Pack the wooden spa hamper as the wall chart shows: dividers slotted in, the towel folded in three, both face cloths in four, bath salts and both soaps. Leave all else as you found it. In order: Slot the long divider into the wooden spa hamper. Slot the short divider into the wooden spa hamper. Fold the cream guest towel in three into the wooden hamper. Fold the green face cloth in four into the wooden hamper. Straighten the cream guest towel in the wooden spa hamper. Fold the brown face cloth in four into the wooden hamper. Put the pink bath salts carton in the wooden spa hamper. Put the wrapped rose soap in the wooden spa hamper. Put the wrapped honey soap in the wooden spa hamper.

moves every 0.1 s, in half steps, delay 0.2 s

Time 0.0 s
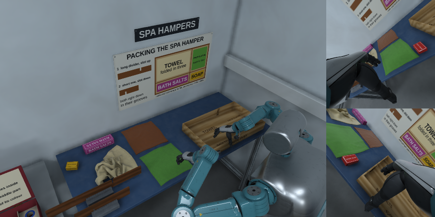C537 R595759520500600500429500570096t515488623i521606624m504606625e669721550 L535744453500600500571500429096t515512623i521394624m504394625e522729377

hold
R500496500 L500496500
R500484498e501508494 L500484498e504492503
R500468498e502506488 L502470498e508480501
R502458498e504492484 L502458498e510468499
R502450500502500500500e504482484 L502448498e510462503
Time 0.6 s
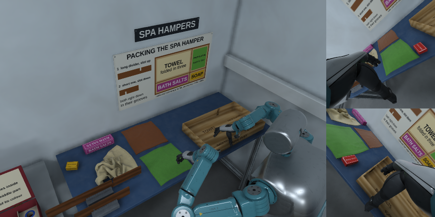C537 R595756520500600500429500570096t515488623i521606624m504606625e669722549 L535740453500600500571500429096t515512623i521394624m504394625e523726378

R500444500e502478484 L500444500e509458505
R500448500e502474486 L500448502e510458501
R500452500e504472486 L500452500e510460499
R500454500e504470486 L500454500e508460499
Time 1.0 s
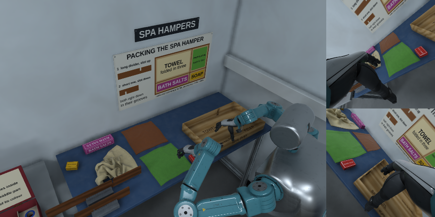C537 R595744520500600501429500570096t515488623i521606624m504606625e669717545 L536728452500600500571500429096t515512623i521394624m504394625e525718379

R500456500e504470488 L500456500e508460497
R500458500e504472488 L500458500e508462499
R500462500e504474488 L500460500e508464497
R500460500e502476486 L498460502e508464499
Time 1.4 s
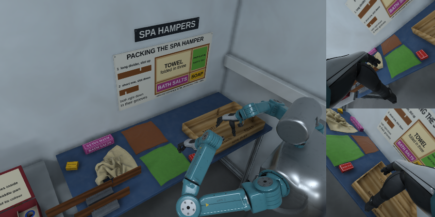C537 R595735520500600501429500570096t515488623i521606624m504606625e670710543 L536719452500600500571500429096t515512623i521394624m504394625e527709378

R500460502e502478486 L498460502e508466499
R498464502e500480486 L500462500e508468499
R498472500e502486484 L500472500e508472497
R500484500498500500500e500500484 L500486502e508486497
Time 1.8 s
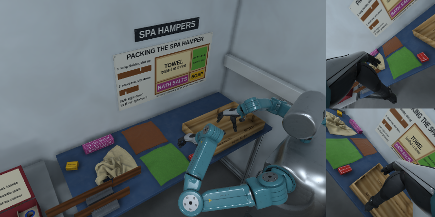C537 R595726520500600500429500570096t515488623i521606624m504606625e670706540 L535710453500600500571500429096t515512623i521394624m504394625e528702378

R500496500e499508490 L500496502e504498501
hold
hold
hold
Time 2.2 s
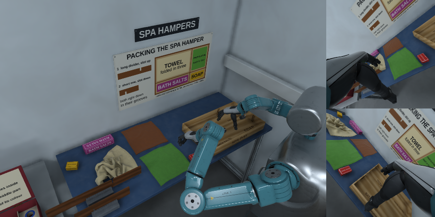C537 R595725520500600499429501570096t515488623i521606624m504606625e670706537 L535709453500600500571500429096t515512623i521394624m504394625e529700378

hold
B500501500
B502506500
B505513500
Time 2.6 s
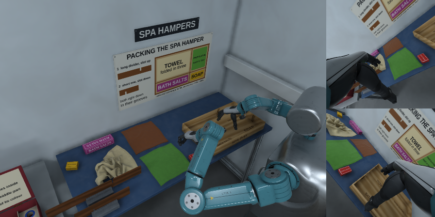C537 R595724520500600500429500570096t515488623i521606624m504606625e670706537 L535709453500600500571500429096t515512623i521394624m504394625e529700378

B507519499
R496500499 B509525499
B512532499
B514538499
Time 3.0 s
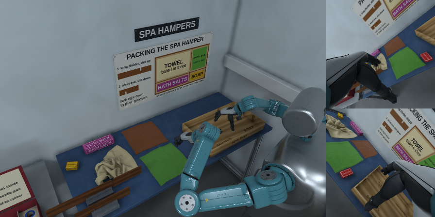C537 R588724517500600500429500570096t515488623i521606624m504606625e663706534 L528709449500600500571500429096t515512623i521394624m504394625e522700375

B515542499
B517547499
B519551499
B520555499
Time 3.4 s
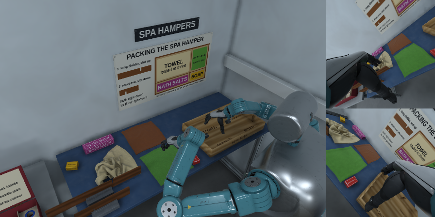C537 R570724509500600500429500570096t515488623i521606624m504606625e645706526 L510708441500600500570500429096t515512623i521394624m504394625e503700367

B521559499
B522562499
B523564499
B524565498
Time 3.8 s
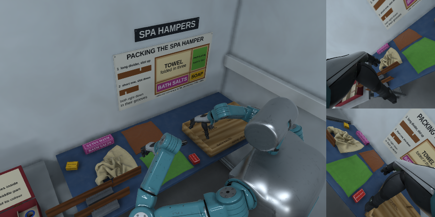C537 R545724497500600500429500571096t515488623i521606624m504606625e621706514 L485709430500600500570500429096t515512623i521394624m504394625e478700356

B525566498
B524566499
B524566499
B524565498
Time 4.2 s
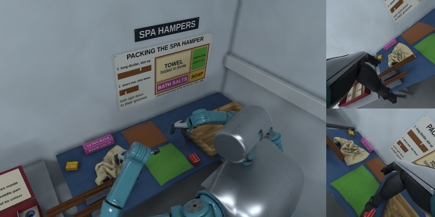C537 R517725485500600500430500571096t515488623i521606624m504606625e593706501 L456709418500600500570500429096t515512623i521394624m504394625e450700343

B523563498
B522561499
B521558499
B520555499
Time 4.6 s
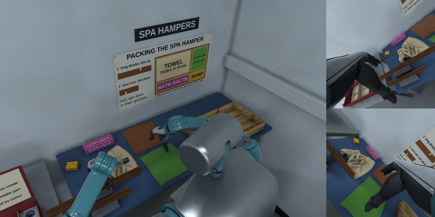C537 R490724472500600500430500571096t515488623i521606624m504606625e566706488 L429709406500600500570500428096t515512623i521394624m504394625e422700331

B519551499
B517546499
B515541499
B513536499
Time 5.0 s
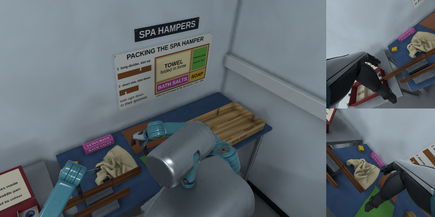C537 R468724462500600500430500572096t515488623i521606624m504606625e543706478 L406709396500600500569500428096t515512623i521394624m504394625e399700322

B511530499
B509524499
B506518500
B504512500
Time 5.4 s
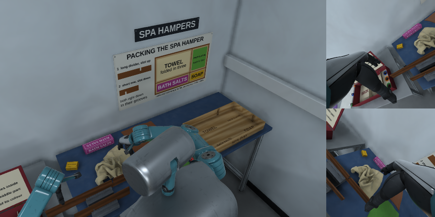C537 R454724457500600500430500572096t515488623i521606624m504606625e530706472 L393709390500600500569500428096t515512623i521394624m504394625e386700316

hold
hold
hold
hold
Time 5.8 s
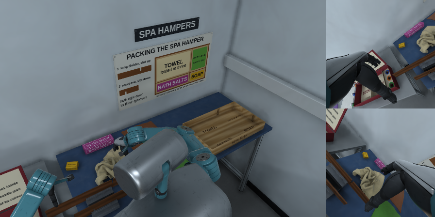C537 R452724455500600500430500572096t515488623i521606624m504606625e527706471 L390709389500600500569500428096t515512623i521394624m504394625e383700315

hold
hold
hold
R493506495500502500500t500501501i500499501m500498500
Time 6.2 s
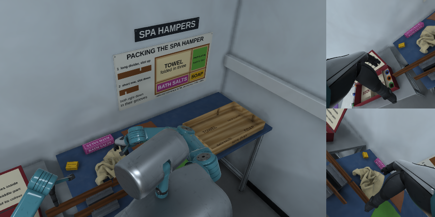C537 R452724455500600500430500572096t515488623i521606624m504606625e528706471 L390709389500600500569500428096t515512623i521394624m504394625e383700315

R481516489t500507501i500493501m500493500e486494498
R466530481502506502500t500511501i500488501m500488500e473494494
R451542473504510503500t500515501i500486501m500488500e456508484
R435556462504512503500t500513500i500488500m500488500e436524469
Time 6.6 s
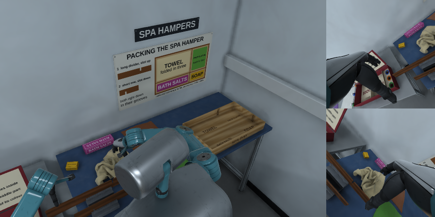C537 R448728453500600500432500573089t515495624i521598625m504599625e524705470 L391708389500600500569500428096t515512623i521394624m504394625e383700315

R423566457504512503500t500512500i500489500m500488500
R422572455503514505500t500513500i500490500m500488500
R424570455503514505500t500512500i500489500m500488500
R431568460503510505500t500503500i500499500m500499500
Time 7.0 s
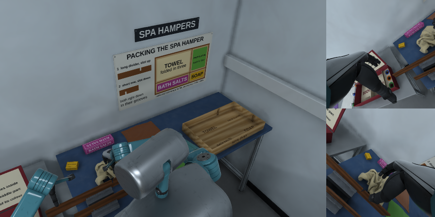C537 R433741445498600503439497580057t515511624i521582626m504584625e509711462 L390709389500600500569500428096t515512623i521394624m504394625e383700315

R440564465504508503500t501511498i500493499m500497499
R455554475t500501500i500497500m500496500
R470542482502502502500t500504499i500494499m500496499
R483528490t501514498i500489498m500493499e490504486
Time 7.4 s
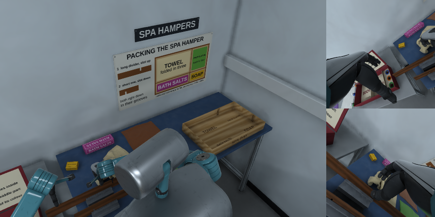C537 R420754438498600505445495583040t516521624i521575625m504577625e499717451 L390709389500600500569500428096t515512623i521394624m504394625e383700315

R491516495t500499500i500499500m500500501
R494506499i500504501m500500501
R498502500
hold
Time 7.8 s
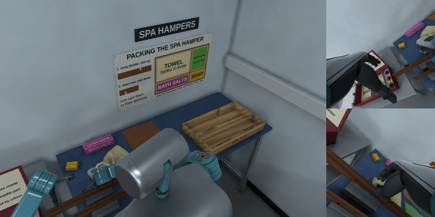C537 R417759436497600505445494583035t516523624i521572625m504574625e497717449 L391709389500600500569500428096t515512623i521394624m504394625e383700315

hold
R500506500t500502501i500497500m500497500
R500512502t500504501i500495500m500495500
R502522502t500505500i500495500m500495500
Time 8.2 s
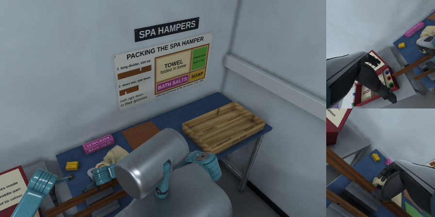C537 R417759437497600505445494583039t515520624i521574625m504574625e497718449 L391709389500600500569500428096t515512623i521394624m504394625e383700315

R502532502t500505500i500495500m500495500
R502538500t500503500i500498500m500499500
R502536502t500506499i500496499m500498499
R502526502t499500500i500499500m500499500
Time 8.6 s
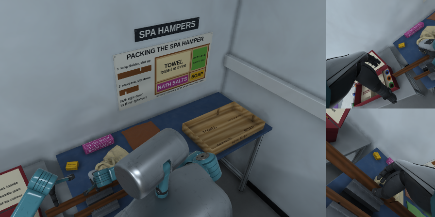C537 R417765437497600505445494583027t516525625i521568626m504568625e498720448 L391709389500600500569500428096t515512623i521394624m504394625e383700315

R502516502t500503499i500497499m500498499
R500508500t500499500i500501500m500499500
Rt500502500i500499500
Rt500506499i500497500m500499500
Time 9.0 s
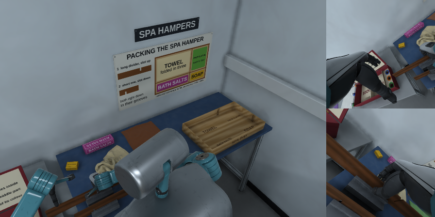C537 R418769437497600505445494583023t515528624i521565625m504566625e499722447 L391709389500600500569500428096t515512623i521394624m504394625e383700315

Rt500500501i500500501m500499500
Rt500503500i500496500m500496500
Ri500496500
Rt500504500i500495500m500496500
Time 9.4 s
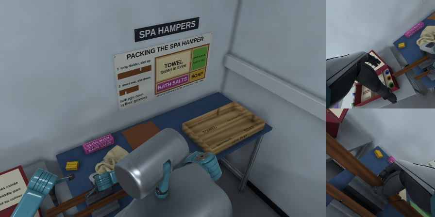C537 R418769437497600505445494583019t515530624i521564626m504565625e499722447 L391709389500600500569500428096t515512623i521394624m504394625e383700315

Rt500503500i500495500m500496500
Rt500503500i500495500m500496500
Rt500503500i500495500m500496500
Rt500504500i500495500m500496500
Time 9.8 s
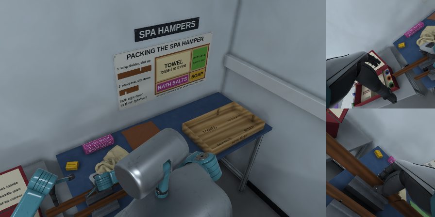C537 R418769437497600505445494583009t516534624i521557625m504560625e499722447 L391709389500600500569500428096t515512623i521394624m504394625e383700315

Ri500495500m500496500
Rt499504500m500496500
Rt499499500i500499499m500496500
Rt500501500i500498499m500498500
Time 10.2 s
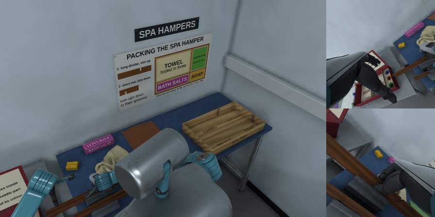C537 R418769437497600505445494583002t515537625i521553626m504555625e499722447 L391709389500600500569500428096t515512623i521394624m504394625e383700315

Rt500505498i500495498m500500499
Rt501510497i499493498m500500499
Rt501511497i499493498m500499499
R500494500
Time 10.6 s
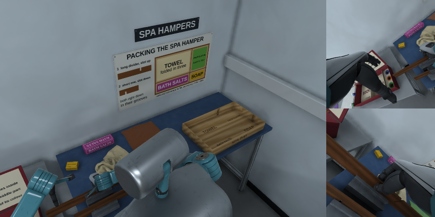C537 R418769437497600505445494583001t515537624i521552626m504554625e499722447 L391709389500600500569500428096t515512623i521394624m504394625e383700315

R500488500t501509497
R500474500i499492497
R500460500
R500452500e492478513
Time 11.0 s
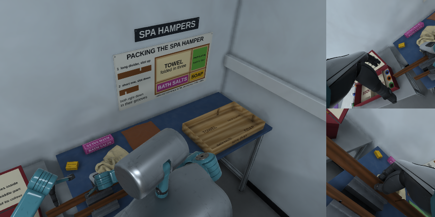C537 R418767437497600505445494583000t515538624i521553626m504554625e499721447 L391709389500600500569500428096t515512623i521394624m504394625e383700315

R500454500e490476513
R500462500
R500474500
R500486500
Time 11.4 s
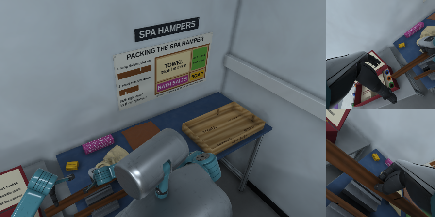C537 R418757437497600505445494583000t515538624i521552626m504554625e497717450 L391709389500600500569500428096t515512623i521394624m504394625e383700315

hold
hold
hold
B500498499
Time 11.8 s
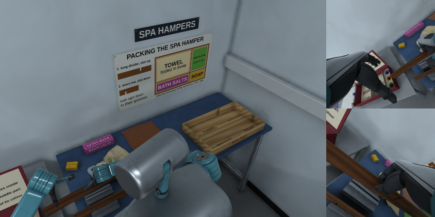C537 R418756437497600505445494583000t515538624i521552626m504554625e497716450 L391709389500600500569500428096t515512623i521394624m504394625e383700315

B501491495
B502481491
B503471486
B504462481
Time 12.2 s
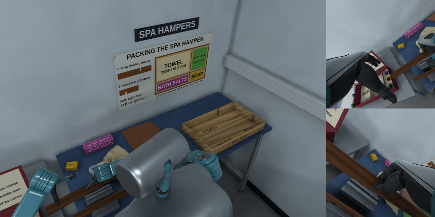C537 R421756441497600506446494584000t515538624i521552626m504554625e501716453 L393709393500600500568500427096t515512623i521394624m504394625e385700320

B505454477
B505448473
B505443470
B506438469
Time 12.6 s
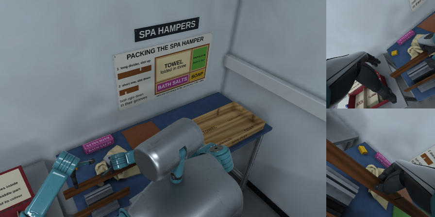C537 R441756462497600506452494588000t515538624i521552626m504554625e521716468 L410709417500600500563500422096t515512623i521394624m504394625e396700343

B506435467
B506434466
B506434466
B506435467
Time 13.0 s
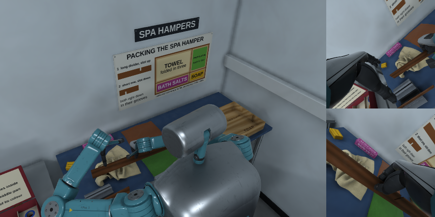C537 R472756490498600506461494592000t515538624i521552626m504554625e552716488 L436709448500600500555500416096t515512623i521394624m504394625e415700376

B506438469
B505442471
B505448473
B504455477
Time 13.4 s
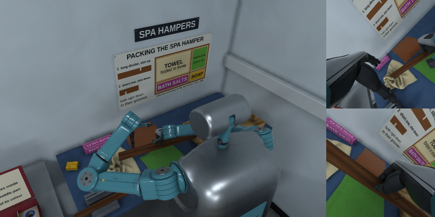C537 R505756513498600506470494595000t515538624i521552626m504554625e584716503 L465709475500600500546500411096t515512623i521394624m504394625e437700406

B504463481
B503472485
B502481490
Rt503509497i500494498m500497499 B501491495
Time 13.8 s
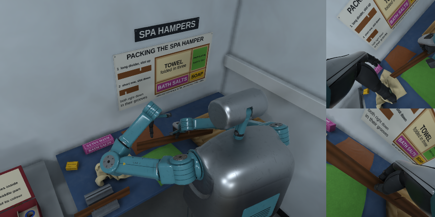C537 R526756526498600506476494597000t515538624i521552626m504554625e605716511 L484708490500600500541500409096t515512623i521394624m504394625e452700423

hold
hold
hold
hold
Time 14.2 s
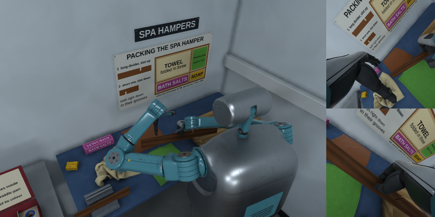C537 R528756528499600506477494597000t516538624i521552626m504554625e608716512 L486709492500600500540500408096t515512623i521394624m504394625e453700425

hold
hold
R502500500
R513500506500498500500
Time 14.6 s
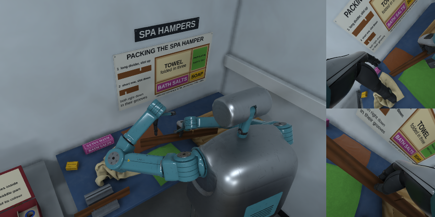C537 R529756528499600506477494597000t516538624i521552626m504554625e607716512 L487709492500600500540500408096t515512623i521394624m504394625e453700425

R528500514
R555500528500494500500
R581500542502490500500
R604500553502488502500e621492527
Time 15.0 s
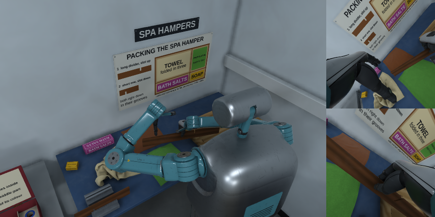C537 R535756531499600506475494597000t516538624i521552626m504554625e615717514 L486709492500600500540500408096t515512623i521394624m504394625e454700425

R615500559502488502500e634484521
R619500561502488500500e638478507
R619502561502486500500e636474495
R619502559502486500500e631466484
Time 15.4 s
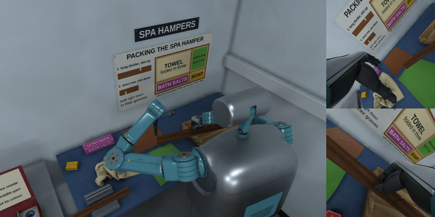C537 R558756543497600508467491594000t516538624i521552626m504554625e642714518 L487709492500600500540500408096t515512623i521394624m504394625e454700425

R619504559502488500500e623462475
R619504561502490502500e614458466
R619506561500490502500
R619506561500488500500
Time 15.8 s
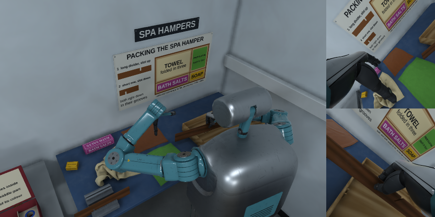C537 R584757555495599509458490590000t516538624i521552626m504554625e669707512 L487709492500600500540500408096t515512623i521394624m504394625e454700425

R617508559502488500500
R607510556502490500500
R594512548502492500500
R570514536
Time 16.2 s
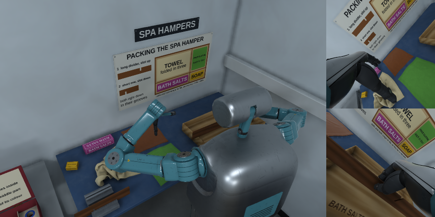C537 R609759567494599509451489586000t516538624i521552626m504554625e684698504 L487709492500600500540500408096t515512623i521394624m504394625e454700425

R549516525502498500500
R526514514500498500500
R513510506
hold
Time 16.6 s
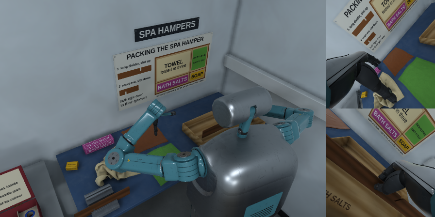C537 R620762573493599510448488585000t516538624i521552626m504554625e688696501 L487709492500600500540500408096t515512623i521394624m504394625e454700425

hold
R500500500
hold
hold
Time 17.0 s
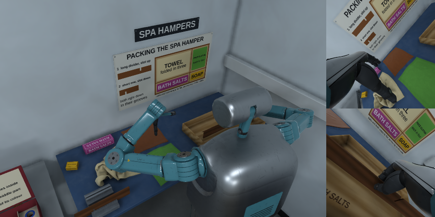C537 R621762573493599510448488585000t516538624i521552626m504554625e688696501 L487709492500600500540500408096t515512623i521394624m504394625e454700425

hold
Rt501509497i499493497
hold
R498498500
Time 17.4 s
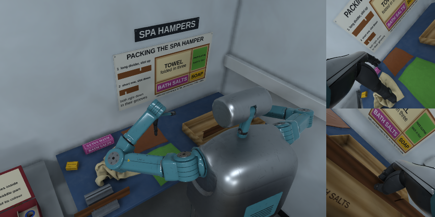C537 R621762573493599510448488585000t516538624i521552626m504554625e688696501 L487709492500600500540500408096t515512623i521394624m504394625e454700425

hold
hold
hold
R498502500
